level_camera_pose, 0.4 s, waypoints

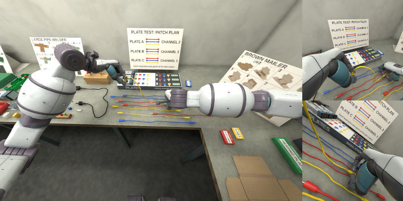R 123 571 430, 4 100 6, 3 -6 100, 0, tips 27 44 132, 31 68 134, 9 56 79. L -153 375 448, 51 85 -13, -17 -5 -98, 0, tips 21 -44 153, 25 -69 154, 9 -55 79. Base. Camera 1352, 0 78 63, 100 0 0
R531643358504600506503494600000t500500500i500500500m500500500 L462594362551585487483495402000t500500500i500500500m500500500 B500500500

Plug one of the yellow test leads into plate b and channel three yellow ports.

R531643357t499513494i499488494 L462594362550585487483495402000t503484495i503514495
